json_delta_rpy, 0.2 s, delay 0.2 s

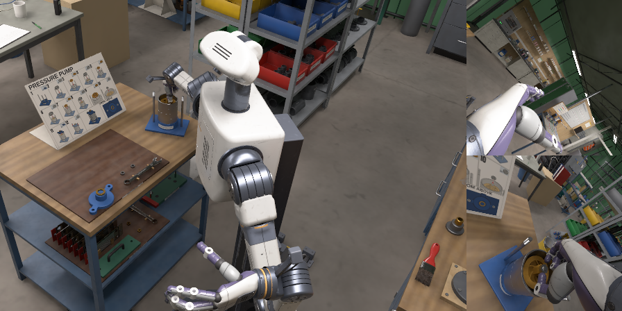R 72 -776 158, -8 0 -100, -4 -100 0, 13, tips 18 28 106, 18 66 108, 7 44 74, -10 40 66, -21 39 60. L 287 474 594, 74 -65 16, -66 -75 2, 96, tips 15 12 123, 21 -106 124, 4 -106 125, -13 -107 122, -28 -104 102. Base. Camera 438 985 1324, -29 -72 -63, -95 29 11

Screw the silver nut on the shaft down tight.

{"right": {"grip": 0.14, "thumb": {"thumb_x": -7.7, "thumb_y": -1.0, "thumb_z": 1.0}}, "base": {"forward": -0.1, "left": 0.0, "turn_left": -0.1}}
